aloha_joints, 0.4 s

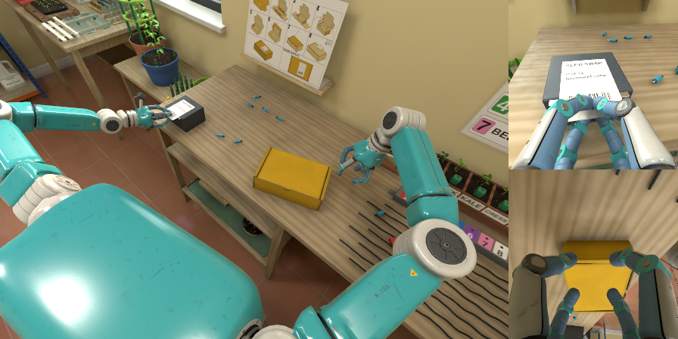R joints 93 52 -70 62 109 -92 -112, 590 -244 150, -4 25 -97, -80 57 18, 52, tips 0 -33 123, 33 0 123, 0 33 123, -32 0 123. L joints 33 101 -57 110 -81 -12 -51, 531 460 78, 89 -31 -34, 0 -74 67, 3, tips 0 8 124, 9 0 124, 0 -9 124, -10 0 123. Torso joints 316. Base. Camera 44 -227 733, 53 31 -79, 53 -85 3
[0.583, 1.755, -0.994, 1.913, -1.408, -0.203, -0.898, 0.03, 0.000, 0.008, 0.124, 0.009, 0.000, 0.124, 0.000, -0.009, 0.124, -0.010, 0.000, 0.123, 1.627, 0.904, -1.229, 1.081, 1.900, -1.602, -1.962, 0.41, 0.000, -0.033, 0.123, 0.033, 0.000, 0.123, 0.000, 0.033, 0.123, -0.032, 0.000, 0.123, 0.316, 0.000, 0.000, 0.000]

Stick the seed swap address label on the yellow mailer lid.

[0.583, 1.754, -0.994, 1.912, -1.409, -0.203, -0.898, 0.00, 0.000, -0.013, 0.108, -0.022, 0.000, 0.100, 0.000, 0.023, 0.099, 0.020, 0.000, 0.100, 1.628, 0.904, -1.229, 1.081, 1.900, -1.602, -1.962, 0.41, 0.000, -0.033, 0.123, 0.033, 0.000, 0.123, 0.000, 0.033, 0.123, -0.033, 0.000, 0.123, 0.316, 0.000, 0.000, 0.000]
